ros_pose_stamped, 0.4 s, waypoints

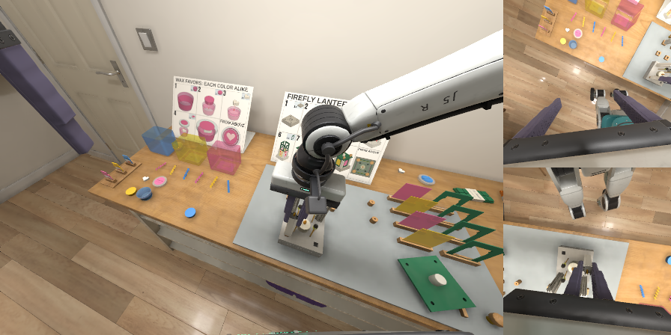R 353 -117 146, 0 0 -100, 38 93 0, 20. L 331 290 403, 0 0 -100, 18 -98 0, 128. Base. Camera 151 -3 542, 70 -3 -72, -4 -100 0
right_pose: {position: {x: 0.3528, y: -0.1167, z: 0.1461}, orientation: {x: 0.193, y: 0.981, z: -0.002, w: 0.002}}
right_gripper: {position: 0.0199}
left_pose: {position: {x: 0.3307, y: 0.2902, z: 0.4032}, orientation: {x: -0.996, y: -0.092, z: 0.001, w: 0.001}}
left_gripper: {position: 0.1280}
base: {forward: 0.0000, left: 0.0000, turn_left: 0.000}

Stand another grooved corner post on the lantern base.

right_pose: {position: {x: 0.3529, y: -0.1165, z: 0.1358}, orientation: {x: 0.193, y: 0.981, z: -0.002, w: 0.002}}
right_gripper: {position: 0.0120}
